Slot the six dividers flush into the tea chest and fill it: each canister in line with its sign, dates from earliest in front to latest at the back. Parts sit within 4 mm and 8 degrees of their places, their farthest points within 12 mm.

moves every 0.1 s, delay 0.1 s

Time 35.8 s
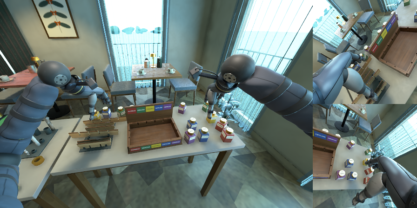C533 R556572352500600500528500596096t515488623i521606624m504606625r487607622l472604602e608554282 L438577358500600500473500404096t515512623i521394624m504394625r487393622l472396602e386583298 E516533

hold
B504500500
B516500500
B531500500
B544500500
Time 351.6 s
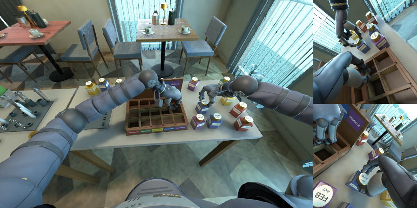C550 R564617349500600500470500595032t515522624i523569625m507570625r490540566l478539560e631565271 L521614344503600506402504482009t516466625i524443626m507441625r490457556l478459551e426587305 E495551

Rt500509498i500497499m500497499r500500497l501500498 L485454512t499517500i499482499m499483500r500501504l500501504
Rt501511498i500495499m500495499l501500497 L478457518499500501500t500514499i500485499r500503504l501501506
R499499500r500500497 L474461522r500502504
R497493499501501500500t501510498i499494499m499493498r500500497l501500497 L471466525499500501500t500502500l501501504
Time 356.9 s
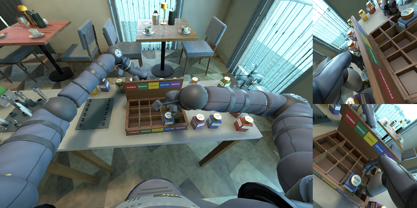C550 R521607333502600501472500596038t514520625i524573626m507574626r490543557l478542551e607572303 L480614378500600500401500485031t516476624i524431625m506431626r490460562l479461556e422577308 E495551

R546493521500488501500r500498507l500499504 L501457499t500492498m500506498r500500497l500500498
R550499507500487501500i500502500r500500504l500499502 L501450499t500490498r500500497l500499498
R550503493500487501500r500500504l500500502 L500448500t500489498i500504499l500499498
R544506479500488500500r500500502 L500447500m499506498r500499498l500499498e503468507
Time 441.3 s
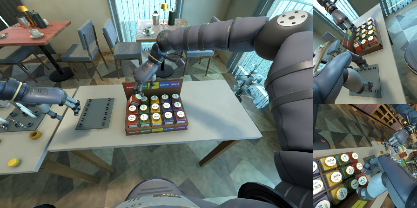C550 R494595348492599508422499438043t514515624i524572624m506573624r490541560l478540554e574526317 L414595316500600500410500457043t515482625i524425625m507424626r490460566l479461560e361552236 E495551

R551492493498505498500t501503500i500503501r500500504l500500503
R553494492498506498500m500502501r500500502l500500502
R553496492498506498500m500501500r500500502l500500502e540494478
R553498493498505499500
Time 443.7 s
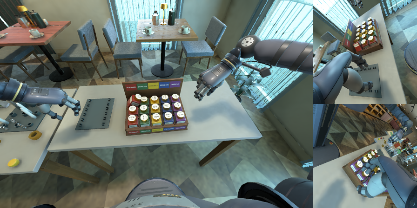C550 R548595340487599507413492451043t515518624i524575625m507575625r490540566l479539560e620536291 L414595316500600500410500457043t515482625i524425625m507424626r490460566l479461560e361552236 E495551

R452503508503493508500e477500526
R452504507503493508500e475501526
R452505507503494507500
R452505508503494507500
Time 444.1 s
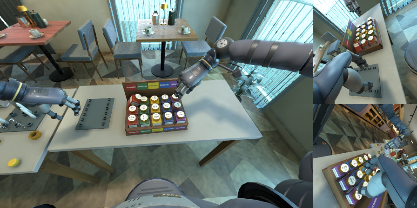C550 R527597344475597509420485442043t515518624i524575625m507575625r490540566l479539560e609537302 L414595316500600500410500457043t515482625i524425625m507424626r490460566l479461560e361552236 E495551

R452505508503493507500
R453505508502493507500
R453506508502494507500
R452507508502494508500
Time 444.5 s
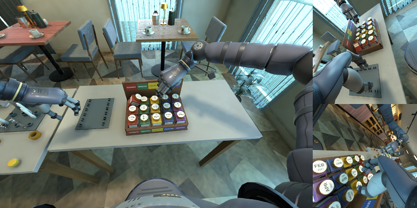C550 R505599348465593509428479433043t515518624i524575625m507575625r490540566l479539560e595542313 L414595316500600500410500457043t515482625i524425625m507424626r490460566l479461560e361552236 E495551

R453507508502493508500
R457508508502492509500
R462508507502492509500
R475508504501493508500
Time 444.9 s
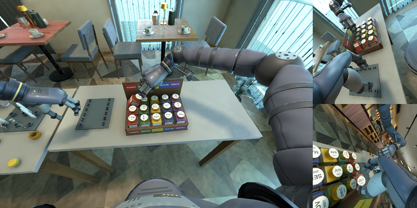C550 R488602351454588507438473426043t515518624i524575625m507575625r490540566l479539560e583548319 L414595316500600500410500457043t515482625i524425625m507424626r490460566l479461560e361552236 E495551

R487506502501495506500
hold
hold
hold
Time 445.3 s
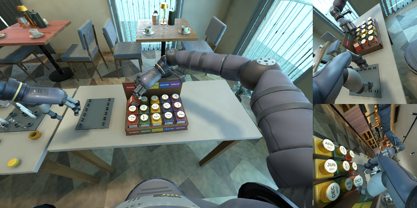C550 R482604352448585505445470422043t515518624i524575625m507575625r490540566l479539560e576554321 L414595316500600500410500457043t515482625i524425625m507424626r490460566l479461560e361552236 E495551

R500500500
R499501500
R497507501
R495513502
R493514502
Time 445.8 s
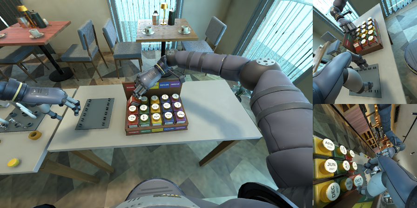C550 R482605352448585505445471422043t515518624i524575625m507575625r490540566l479539560e576555321 L414595316500600500410500457043t515482625i524425625m507424626r490460566l479461560e361552236 E495551

R492513501t500505500i500496500m500496500
R495508501i500495500m500495500
R498504500t500505500i500495500m500495500
R500502500t500505500i500495500m500495500
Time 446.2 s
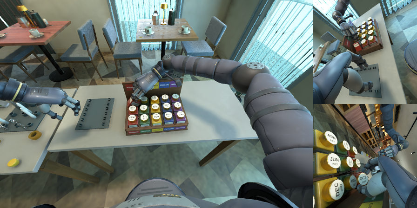C550 R479610353448585505445470422035t515521625i524571625m507571625r490540566l479539560e572558322 L414595316500600500410500457043t515482625i524425625m507424626r490460566l479461560e361552236 E495551

Rt500505500i500495500m500495500
Rt500501500i500499500m500499500
R500500501t500505499i500498499m500498499l500501499
Rt501510498i499497499m500497499r500500497l500500498
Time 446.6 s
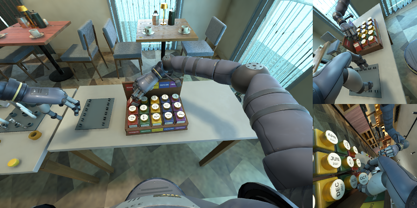C550 R479610353448585505445470422032t515522625i524568626m507569626r490540566l479539560e572558322 L414595316500600500410500457043t515482625i524425625m507424626r490460566l479461560e361552236 E495551

Rt501513497i499495499m499495498l501500497
Rt501512497r500500497l501500497
Rt501512497i499493499m500493498r500500497
R500499500r500500497l501500497
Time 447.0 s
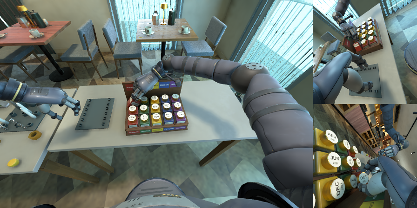C550 R479610353448585505445470422030t515524624i524569625m506569625r490540563l479539557e572558322 L414595316500600500410500457043t515482625i524425625m507424626r490460566l479461560e361552236 E495551

R499497500500500498500r500500497e497492501
R498494499500500496500
R497492499501500494500r500501497l500500498
R495491499501500491500
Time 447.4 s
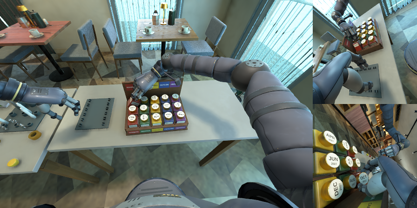C550 R479609353450587505444472422030t515524624i524568626m507569625r490540560l479539554e571555322 L414595315500600500410500457043t515482625i524425625m507424626r490460566l479461560e361552236 E495551

R493490499501500488500
R492491498502500485500r500501499l500501499
R491492498502500484500
R490493498501501484500
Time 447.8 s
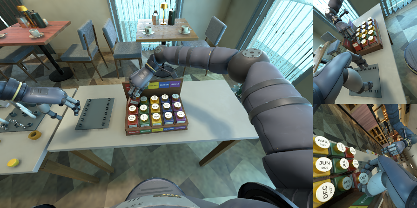C550 R476605352469595507439486422030t515524624i524568626m507569625r490541557l479540552e561544323 L414595316500600500410500457043t515482625i524425625m507424626r490460566l479461560e361552236 E495551

R490494498501501483500r499501499l500501499
R491495498502500484500
R491496499502500485500
R492497499501500487500r500502499l500501499
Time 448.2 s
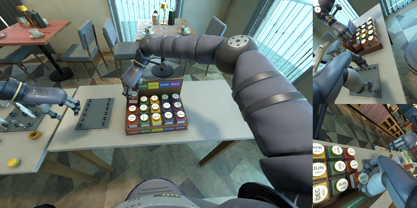C550 R473603352493599509437502422030t515524624i524568626m507569625r490542556l478541551e547538322 L414595316500600500410500457043t515482625i524425625m507424626r490460566l479461560e361552236 E495551

R493497498501500490500e479501497
R496498499501500493500e486505499
R498499499500500496500e492504499
Re497503500
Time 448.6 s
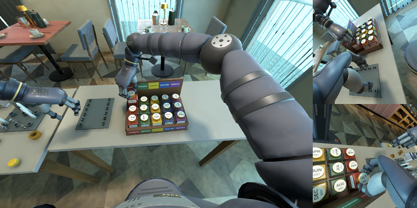C550 R471603352507599510438512422030t515524624i524568626m507569625r490543556l478542550e540539321 L414595316500600500410500457043t515482625i524425625m507424626r490460566l479461560e361552236 E495551

R500500500
hold
hold
R501501500500499502500
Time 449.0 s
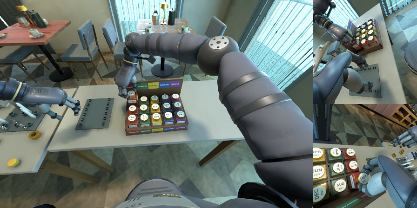C550 R471603352507599509438512422030t515524624i524568626m507569625r490543556l478542550e540540321 L414595316500600500410500457043t515482625i524425625m507424626r490460566l479461560e361552236 E495551

R501502500499497503500
R501507500499498503500e503512503
R500512500499499501500e502516502
R501518500e500517502 L500500500
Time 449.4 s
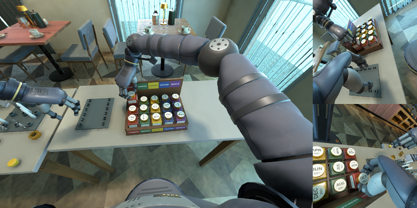C550 R471604352504600509440509421030t515524624i524568626m507569625r490543556l478542550e541542322 L414595316500600500410500457043t515482625i524425625m507424626r490460566l479461560e361552236 E495551

R500522500e501521501
R500521500e501522501
R500515500e501515501
R500508500e501507499
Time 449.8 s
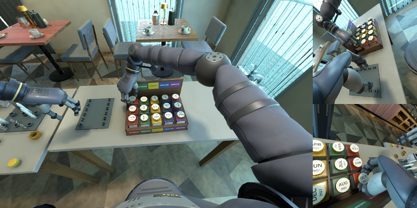C550 R471614352504600508440509420030t515524624i524568626m507569625r490543556l478542550e541552322 L414595315500600500410500457043t515482625i524425625m507424626r490460566l479461560e361552236 E495551

Re501502499
hold
hold
R501499500t500509499i500495499m500495499
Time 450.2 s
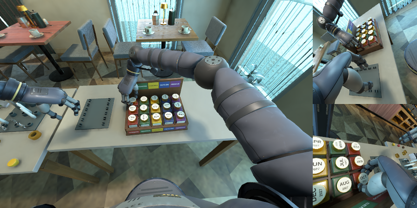C550 R471615352504600508440509420030t515524624i524568626m507569625r490543556l478542550e541553322 L414595316500600500410500457043t515482625i524425625m507424626r490460566l479461560e361552236 E495551

R502497501t500503500i500498500m500498500e503503501 Le500499500
R503490500500502501500t500499500i500501500m500501500e508502502
R506483499500503501500t500498500i499502500m500502500e514495503
R515477498499505500500t500497500i500504500m500503500
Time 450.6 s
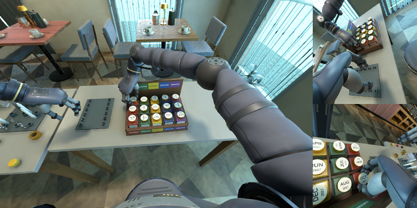C550 R472611352503600508438508422033t515522625i524570626m507570626r490543556l478542550e544553323 L414596315500600500410500457043t515482625i524425625m507424626r490460566l479461560e361552236 E495551

R525474497499506500500t500501500i500499500m500499500
R535475495499507501500t500496500i500506500m500505500r500499502l500499501
R543479494499507501500t500497500i500505500r500498506l501498505
R548482494498507501500i500504499m500504499r500498504l500498504
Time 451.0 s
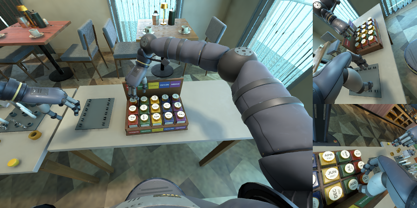C550 R486601350503600507431507428041t515519625i524575626m507574626r490542558l478541552e563546323 L414595316500600500410500457043t515482625i524425625m507424626r490460566l479461560e361552236 E495551

R550486493498507500500r500498507l501499506
R551489493499507500500
R551491493499507500500r500499505l501500504
R551493493498507500500r500500502
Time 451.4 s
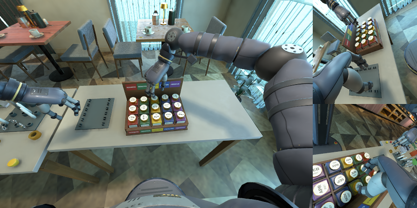C550 R506596347503600505424506435042t515518625i524575625m507575625r490540564l479539558e581544319 L414595316500600500410500457043t515482625i524425625m507424626r490460566l479461560e361552236 E495551

R551494493498506501500
R551496493499506501500
R551497493499507500500
R551498492499507500500
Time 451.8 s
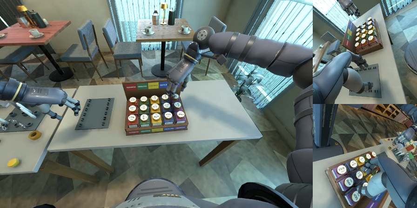C550 R528594344502600504418504443042t515518625i524575625m507575625r490540566l479539559e601544309 L414595316500600500410500457043t515482625i524425625m507424626r490460566l479461560e361552236 E495551

R551498492499507500500
R551499493499507500500
R551501493498507501500
R549502494498507501500e525501469
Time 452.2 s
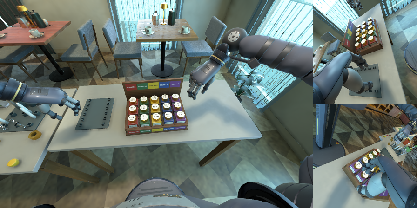C550 R553593340501600502411502454042t515518625i524575625m507575625r490540566l479539559e620546292 L414595316500600500410500457043t515482625i524425625m507424626r490460566l479461560e361552236 E495551

R544503494499508501500
R531504496499508500500
R519505497499506500500
R509503499
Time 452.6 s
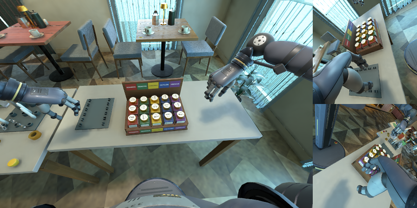C550 R567595337500600500407500464042t515518625i524575625m507575625r490540566l479539559e627547282 L414595316500600500410500457043t515482625i524425625m507424626r490460566l479461560e361552236 E495551

R502501500500501500500
hold
hold
R500500500
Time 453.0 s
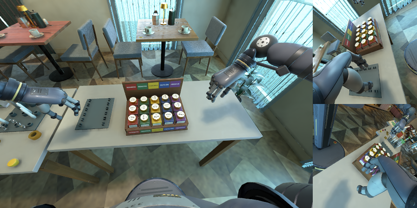C550 R568595337500600500407500464042t515518625i524575625m507575625r490540566l479539559e628547282 L414595316500600500410500457043t515482625i524425625m507424626r490460566l479461560e361552236 E495551

hold
hold
hold
hold
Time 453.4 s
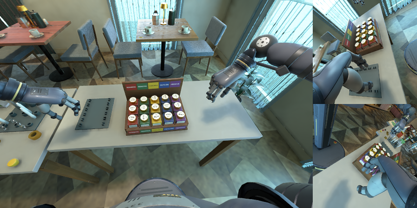C550 R568595337500600500407500464042t515518625i524575625m507575625r490540566l479539559e628547282 L414595316500600500410500457043t515482625i524425625m507424626r490460566l479461560e361552236 E495551

done
